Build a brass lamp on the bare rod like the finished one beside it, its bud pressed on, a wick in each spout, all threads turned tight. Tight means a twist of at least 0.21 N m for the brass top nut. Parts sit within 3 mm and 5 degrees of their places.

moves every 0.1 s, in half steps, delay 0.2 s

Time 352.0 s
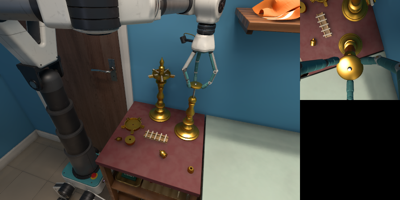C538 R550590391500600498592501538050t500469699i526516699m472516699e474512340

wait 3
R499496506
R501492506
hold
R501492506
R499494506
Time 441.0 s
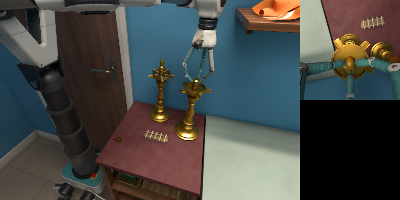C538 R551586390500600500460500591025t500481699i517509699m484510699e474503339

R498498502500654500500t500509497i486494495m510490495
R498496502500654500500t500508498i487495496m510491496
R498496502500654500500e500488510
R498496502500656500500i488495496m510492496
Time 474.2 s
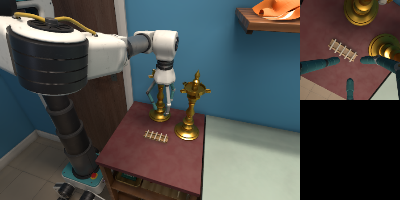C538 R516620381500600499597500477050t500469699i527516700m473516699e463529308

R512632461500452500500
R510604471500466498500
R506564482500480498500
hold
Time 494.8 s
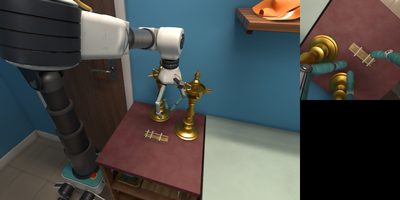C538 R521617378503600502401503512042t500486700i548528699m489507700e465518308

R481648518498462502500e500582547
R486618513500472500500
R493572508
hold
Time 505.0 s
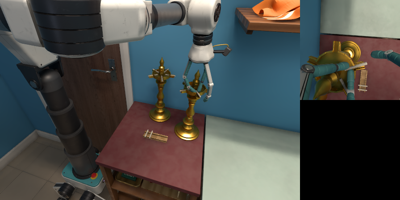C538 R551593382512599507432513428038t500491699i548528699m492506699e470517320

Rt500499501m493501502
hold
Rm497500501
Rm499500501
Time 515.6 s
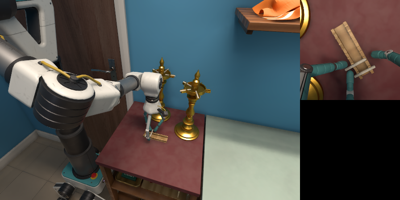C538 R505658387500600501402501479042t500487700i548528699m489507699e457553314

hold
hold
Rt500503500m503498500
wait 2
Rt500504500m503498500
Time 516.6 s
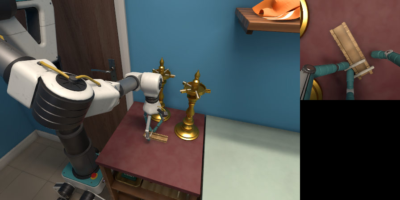C538 R504658386500600501402501479036t500492700i548528699m492505700e457553314

Rm505494498
Rt500505498m504493497
Rt500505498m504492498
hold
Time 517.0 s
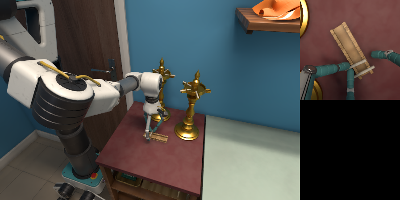C538 R504658386500600501402501479035t500493700i548528699m493505701e457553314

hold
R500476500500510500500
R500448500500522500500
R502404500500544502500
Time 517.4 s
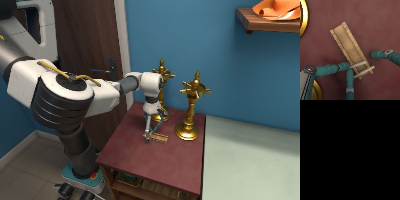C538 R504658386500600501402501479035t500493700i548528699m493504701e457553314

R504370497500564502500
R510342498500582502500e509442467
R516332499501594504500e513438473
R525328503501604504500e517436484
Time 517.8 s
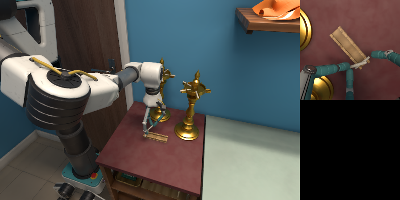C538 R505644386500600501400500503034t500493700i548528699m492504701e458549310

R533330509501612504500
R547334519499618504500
R560340530499622504500
R579352543499628504500
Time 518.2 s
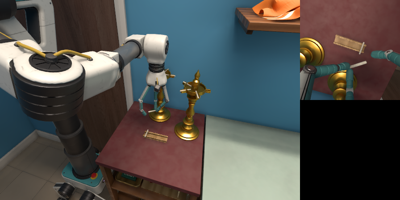C538 R509617386500600502417499555034t500493700i548528699m492504701e460539307

R595368554499632504500
R609388561499638504500e551440608
R618406563498642502500
R617430559498644500500
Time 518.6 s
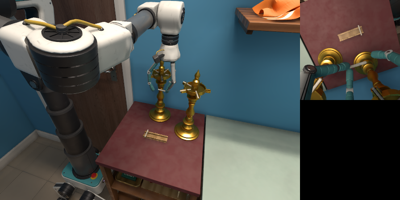C538 R522595392499600502470498595034t500493700i548528699m492504701e466531315

R610448548498646500500
R599470532498648500500
R585484517498648498500
R571498499498648498500e509486580
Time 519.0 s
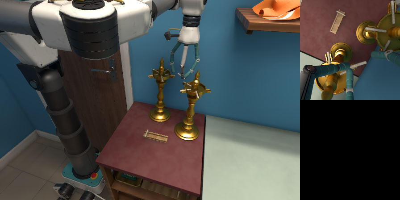C538 R540584400499600502545499589034t500493700i548528699m492504701e473523335

R561508487498644498500e501490561
R549516479500624498500
R537518480500598498500
R521514485500562498500
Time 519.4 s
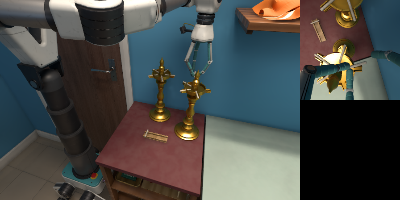C538 R552584400500600501595500531034t500493700i548528699m492504701e474520348

hold
hold
hold
hold
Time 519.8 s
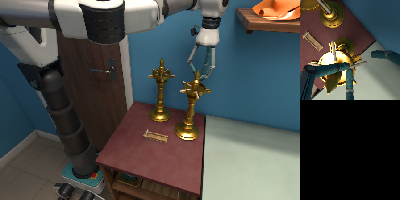C538 R556586398500600501600500497034t500493700i548528699m492504701e474520352

hold
hold
hold
R496496499
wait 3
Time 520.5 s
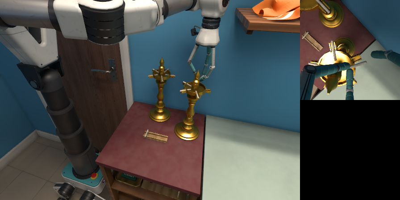C538 R556586398501600501600499496034t500493700i548528699m492504701e474521352

R496498503
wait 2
R495514503500486498500
R495530503502476498500
R495540503502474498500
R496538503
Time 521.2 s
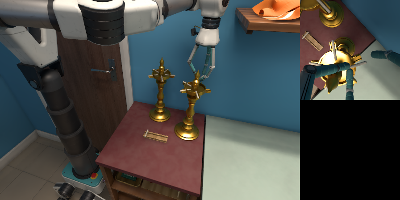C538 R556586398501600501600499497034t500493700i548528699m492504701e474521352

R496526503
hold
hold
hold
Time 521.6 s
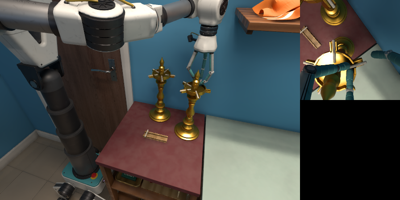C538 R555593398502600502600498508034t500493700i548528699m492504701e474524350

hold
Rt500498499m497502500
hold
Rt500498499
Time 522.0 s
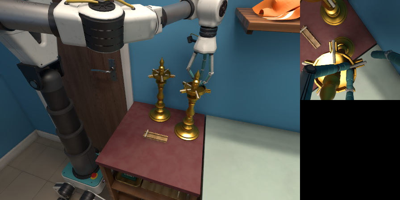C538 R555593398502600502600498509034t500493700i548528699m492504701e474525350

Rt500497500m498501500
Rt500495501m499500500
hold
Rm501499500
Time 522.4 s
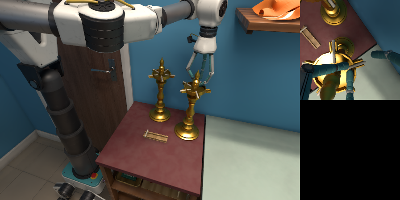C538 R555593398502600502600498509038t500491699i548528699m490505701e474525350

hold
Rm502499500
Rm501500500
hold
hold
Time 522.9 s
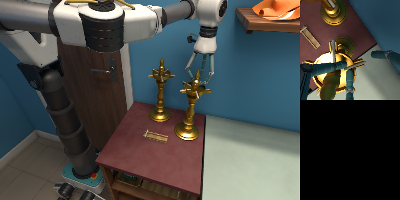C538 R555593398502600502600498509040t500487700i548528699m490505701e474525350

R496488503
R496476503m499500500
R496462503
R495456503m498501499
R489450515
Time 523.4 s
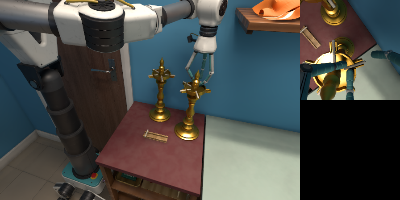C538 R555592398502600502600498509040t500487700i548528699m491505701e474524350

R477446527498498500500
R453444541496496503500m499501500e501476496
R430448545496494503500e501486477
R406470530496494503500e499504447
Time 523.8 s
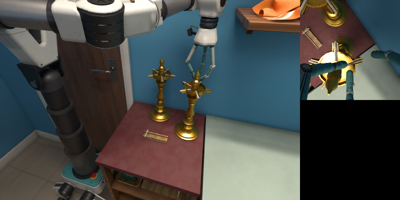C538 R554585399502600502600498509041t500487700i548528699m489506700e474521350

R393498506497494505500
R387536469
R387568438499496504500
R393596418501496504500
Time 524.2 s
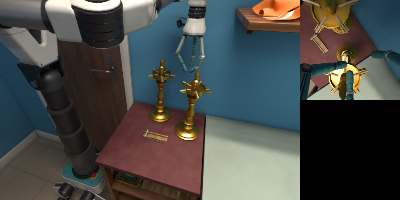C538 R542580404501600500599499512042t500487700i548528699m489506700e474521343

R399612411
R404626414501496504500
R410634421
R413642435500496502500e433580414
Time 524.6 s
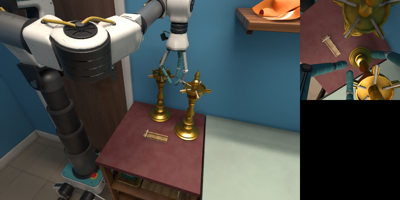C538 R526592394500600500599500514042t500487700i548528699m489506700e468533323

R416650448500496500500e432578430
R416654462500494500500e434576447
R419658474500494500500e434578461
R423660486500492498500e440576476
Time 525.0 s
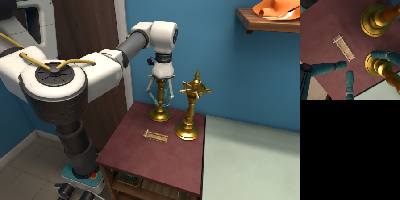C538 R512614382499600500599501516042t500487700i548528699m489506700e458546309

R429658493
R443638500498494498500
R457610501
R476568503
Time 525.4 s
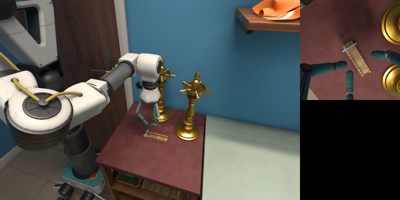C538 R501639378499600500598501519042t500487700i548528699m489506700e448558304

hold
R496512503
hold
hold
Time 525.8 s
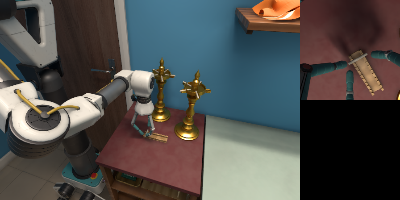C538 R496653378500600499598501521042t500487700i548528699m489506700e444565305

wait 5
R500498502
hold
hold
hold
R499514504500498500500
R498530502
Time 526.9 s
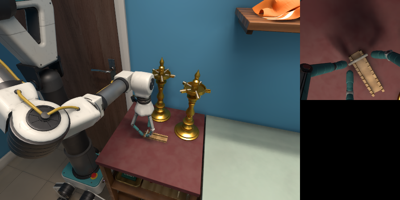C538 R496654378500600499598501521042t500487700i548528699m489506700e444565305

R495530495
R492520483
R492506479
R492500481
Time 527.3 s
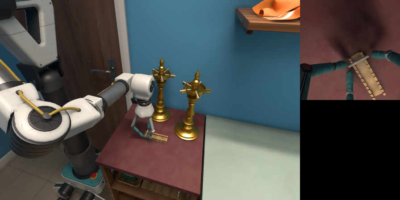C538 R495657378499600499598501522042t500487700i548528699m489506700e443566306

R497498495
R502498508
R504498520
R505498525
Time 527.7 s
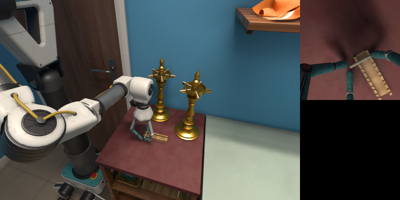C538 R494658375500600499598501522042t500487700i548528699m489506700e442567304

R505498523
hold
hold
hold
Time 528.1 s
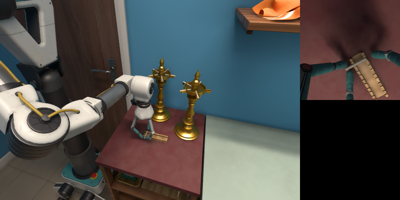C538 R495658378499600499598501522042t500487700i548528699m489506700e443567306

hold
Rt500503500m503498500
hold
Rm504498500
Rt500504500m504498500
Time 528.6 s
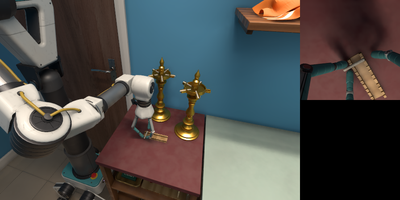C538 R496658379499600499598501522040t500488700i548528699m490505700e443567307

hold
Rm504498499
Rt500504499m505496498
Rt500505499m506495497
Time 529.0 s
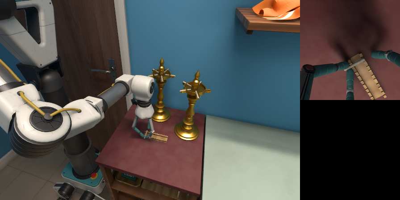C538 R496658379499600499598501522036t500491700i548528699m493505700e443567307

hold
Rt500505499m504494498
Rt500506498m503493498
hold
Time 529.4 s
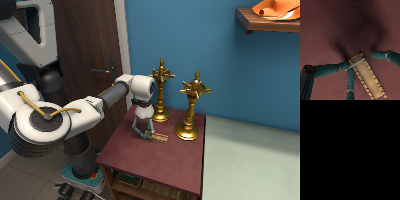C538 R496658379500600499598501522035t500492700i548528699m494505700e443567307

hold
R498482500500502498500e502488489
R499462496500508498500
R505426485500518498500
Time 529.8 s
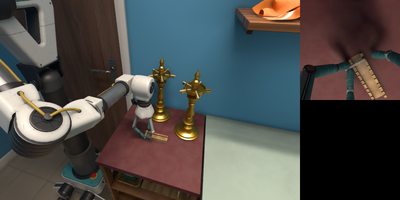C538 R496658379500600499598501522035t500493700i548528699m494505700e443567307

R509394474502528498500
R519368463502540498500
R530352457501548496500e507446454
R542346458499552494500
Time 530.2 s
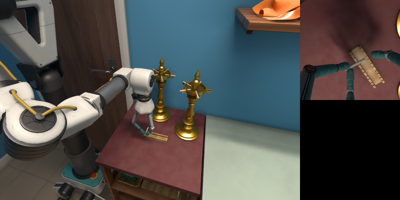C538 R497647376501600500599499512035t500493700i548528699m493505700e443564303

R553344462498554492500
R564346474498552492500
R574350484500548490500
R581360497500544490500e549438518
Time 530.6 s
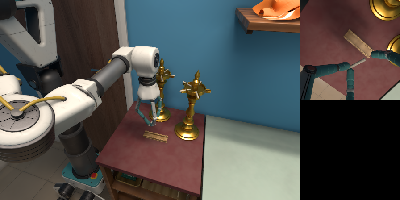C538 R504623369504600499599496484035t500493700i548528699m493505700e445556297

R583370507499538488500
R589376514498536488500e558424535
R595376523499536488500e562408540
R604376529499538488500e562406550
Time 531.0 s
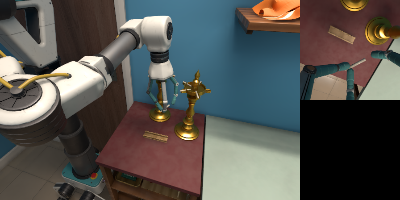C538 R517602368510600498592490462035t500493700i548528699m493505700e452547299

R610380536501538485500e561414565
R615386543501540485500e561424585
R617394549503544487500e557426596
R612414554506548491500e551438606
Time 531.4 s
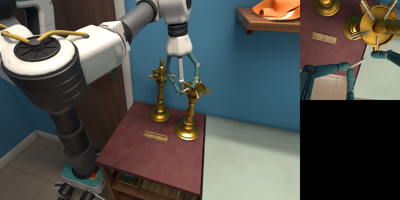C538 R533583372515599495581485444035t500493700i548528699m493505700e462533307

R601438554509552494500
R582470548510552498500
R562496542510550500500
R544520536511550504500
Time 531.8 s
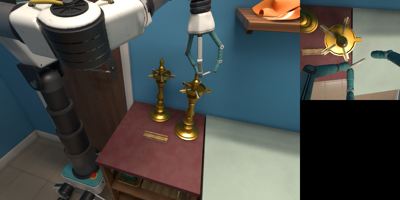C538 R551571379517598494564484424035t500493700i548528699m493505700e470523323

R531538530512550508500
R518556527511552512500
R509568525511550512500
R503568522509546512500
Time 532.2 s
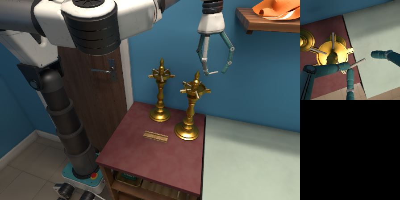C538 R558574385513599496541491409035t500493700i548528699m493505700e473521337

R499560516506538511500
R496540509504526507500
hold
hold
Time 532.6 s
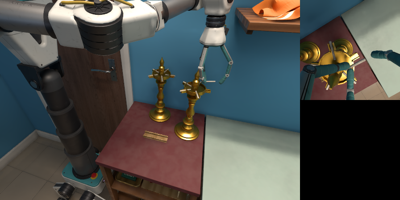C538 R559584388505600498519498402035t500493700i548528699m493505700e474524346

hold
hold
hold
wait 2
R496498503
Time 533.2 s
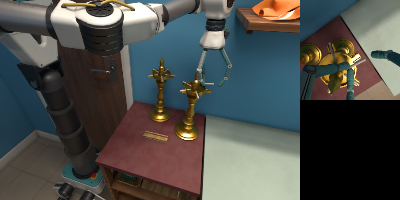C538 R559586388504600499515498401035t500493700i548528699m493505700e474525347

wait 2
R495514505501496506500
R493530506504492511500
R493540506
R495538505
R496526503
hold
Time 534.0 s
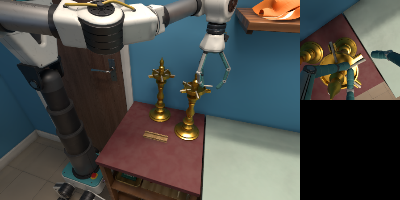C538 R558590388500600500517500402035t500493700i548528699m493505700e474526350

hold
hold
hold
Rt500498499m497502499
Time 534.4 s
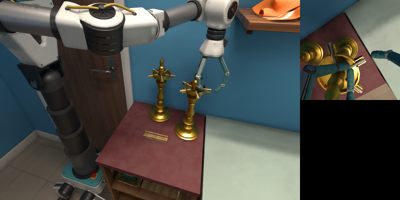C538 R558593389499600501518501402035t500493700i548528699m493505700e474527351

hold
Rt500498499
Rt500496500m497502501
Rt500495501m498501501
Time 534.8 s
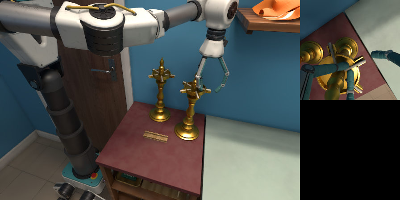C538 R558593389499600501518501402038t500491699i548528699m491506699e474527351

hold
Rt500499500
Rm500499500
hold
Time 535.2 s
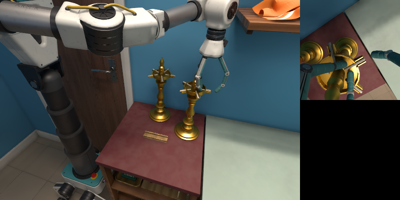C538 R558593388499600501518501402042t500486700i548528699m489507700e473527351

hold
Rt500502501m503498500
hold
Rt500503501m504498500
Rt500504500m503498500
Rt500505499
